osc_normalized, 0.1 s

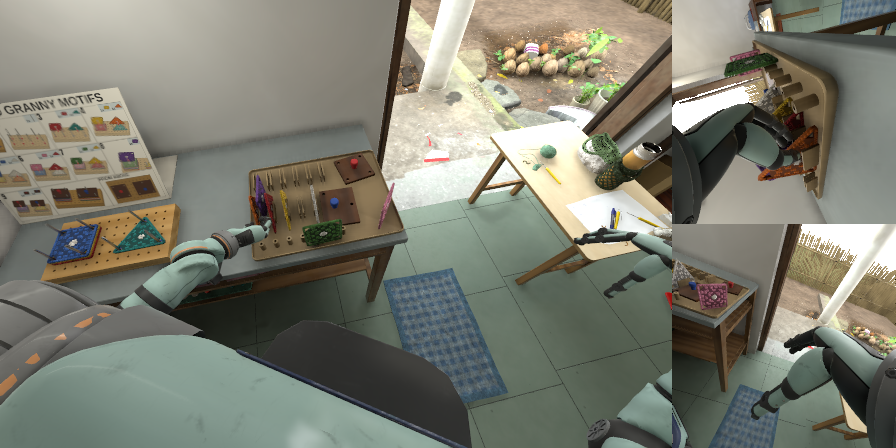R 421 -338 175, -15 40 -90, 94 34 0, 81, tips 13 -10 103, 18 89 104, 3 90 105. L 360 356 47, 71 44 -56, -53 85 0, 14, tips 13 -26 105, 18 -53 105, 4 -53 105. Base. Head 20 54. Camera 102 25 617, 48 20 -85, 34 -94 -3

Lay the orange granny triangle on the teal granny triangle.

[0.000, 0.000, 0.000, 0.000, 0.000, 0.000, -1.00, 0.000, 0.000, 0.000, 0.000, 0.000, 0.000, 0.000, 0.000, 0.000, 0.014, 0.004, -0.008, 0.000, 0.000, 0.000, 0.65, 0.000, 0.000, 0.000, 0.000, 0.000, 0.000, 0.000, 0.000, 0.000, 0.000, 0.000, 0.000, 0.000, 0.000]
